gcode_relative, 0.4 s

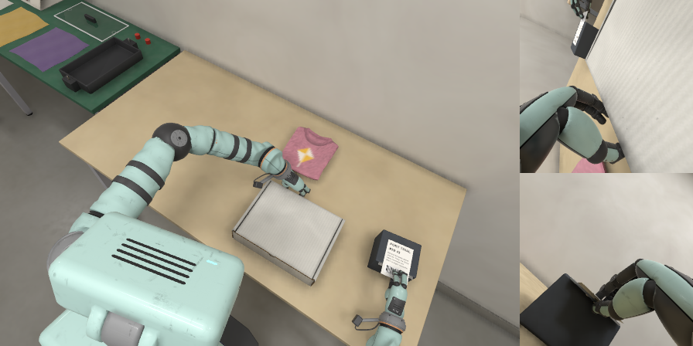R 537 -345 878, 85 14 -50, 49 8 87, 2, tips 13 33 105, 18 47 106, 4 48 105. L 624 38 856, 29 5 -96, -15 99 0, 40, tips 13 -13 104, 18 -66 105, 3 -65 105. Base. Camera 104 -119 1745, 48 27 -84, 56 -82 5

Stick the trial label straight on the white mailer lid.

T1 G91 G1 X0.0 Y0.0 Z0.0 A0.0 B0.0 C0.0 S0.0
T1 M100 (thumb) 1.9 12.0 -6.5
T1 M100 (index) -0.7 -8.3 -4.5
T1 M100 (middle) 0.0 -5.6 -2.3
